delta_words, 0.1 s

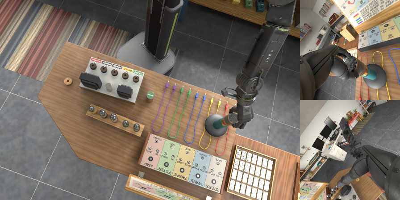R -476 530 590, 52 25 -82, -83 35 -43, 81, tips 13 -10 103, 18 89 104, 3 90 105, -11 90 102, -24 88 86. L 408 808 147, 2 100 -3, -23 4 97, 40, tips 13 -10 104, 20 -63 105, 5 -62 105, -9 -36 47, -18 -35 43. Base. Camera 1821, 6 96 27, 100 -7 0

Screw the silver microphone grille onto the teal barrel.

R right 0 L right 1 down 7 close 15t501481497i499510498m500509497r500500500l500500500 B500500500
